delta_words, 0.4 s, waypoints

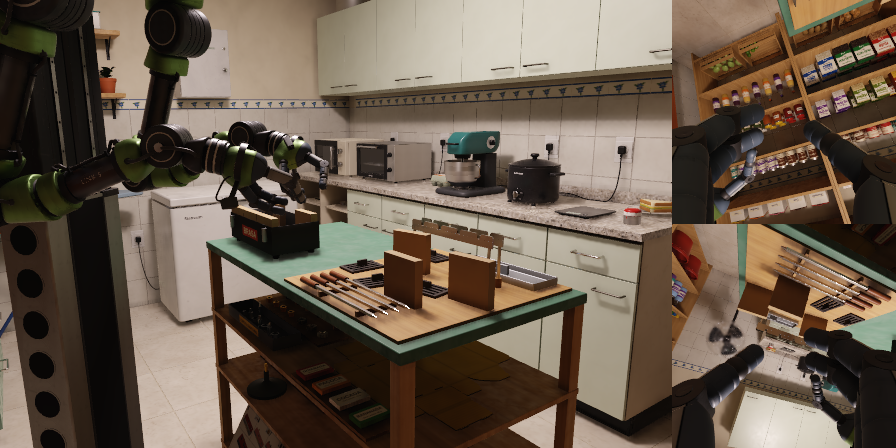R -91 151 957, 65 60 47, -74 34 58, 34, tips 0 -26 146, 12 25 147, -12 25 147. L -57 149 1116, 40 60 -69, 91 -34 23, 33, tips 0 26 146, 12 -25 147, -12 -25 147. Base. Camera 440, 0 20 98, 100 2 0

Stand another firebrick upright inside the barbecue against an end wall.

R right 0t500500500i500500500m500500500 L right 0t500500500i500500500m500500500 B500500414
